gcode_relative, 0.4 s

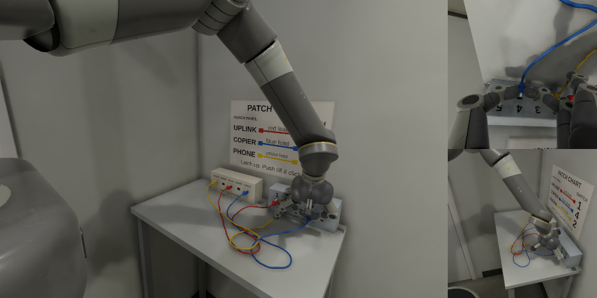R 763 -70 57, 40 11 -91, -19 98 3, 7, tips 0 -18 159, 30 95 176, 0 12 161, -30 95 176. Camera 126 -241 421, 75 62 -23, 64 -77 1

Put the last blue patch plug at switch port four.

G91 G1 X7.9 Y-0.4 Z0.0 A-0.3 B-0.1 C-0.1 S0.0
M100 (thumb) 0.0 4.2 -2.8
M100 (middle) 0.0 -6.4 -4.4
